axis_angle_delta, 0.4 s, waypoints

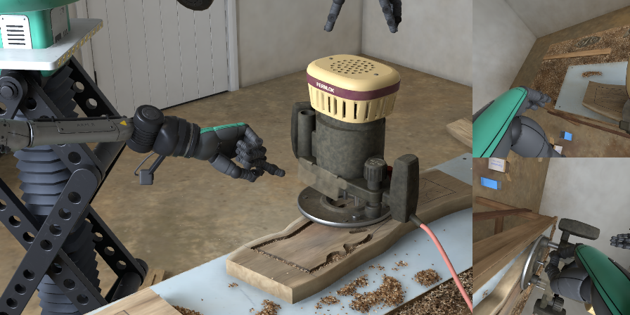R 425 -169 98, 82 -34 -45, 39 92 0, 0, tips 33 78 94, 28 106 124, 5 40 64, -10 37 59, -22 37 54. L 579 73 300, 0 0 -100, -100 0 0, 96, tips 15 12 123, 21 -106 124, 4 -106 125, -13 -107 122, -28 -104 102. Camera 572 -1361 694, -15 90 -42, 99 15 -4

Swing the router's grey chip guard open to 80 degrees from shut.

right position: 2.7 0.7 -0.5; rotation: -0.02 0.00 1.00 0.5; thumb: 0.0 0.0 0.0; index: 0.1 0.5 -0.3; middle: 0.0 0.0 0.1; ring: 0.0 0.0 0.0; little: 0.0 0.0 0.0
left position: 0.0 0.0 0.0
